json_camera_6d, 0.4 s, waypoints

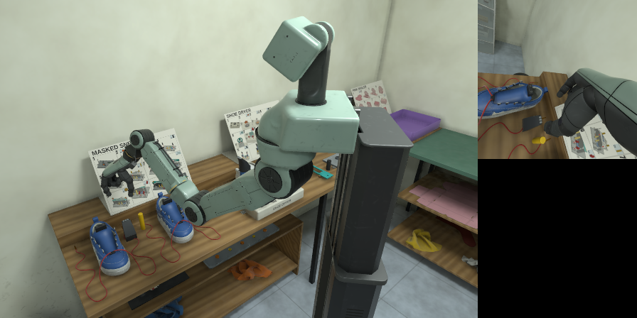R -477 135 1283, 1 88 47, -100 -2 6, 45, tips 20 12 149, 20 100 150, 8 52 90, -13 48 80. Base. Camera 952, -1 -88 -47
{"arm": {"position": [-0.477, 0.135, 1.283], "rotation": [-0.060, 0.474, -0.879, -0.998, -0.018, 0.059], "gripper": 0.045, "thumb": [0.020, 0.012, 0.149], "index": [0.020, 0.100, 0.150], "middle": [0.008, 0.052, 0.090], "ring": [-0.013, 0.048, 0.080]}, "base": [0.000, 0.000, 0.000]}

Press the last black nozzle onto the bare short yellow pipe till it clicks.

{"arm": {"position": [-0.473, 0.242, 1.345], "rotation": [0.271, 0.448, -0.852, -0.963, 0.138, -0.234], "gripper": 0.045, "thumb": [0.020, 0.012, 0.149], "index": [0.020, 0.100, 0.150], "middle": [0.008, 0.052, 0.090], "ring": [-0.013, 0.048, 0.080]}, "base": [0.000, 0.000, 0.000]}
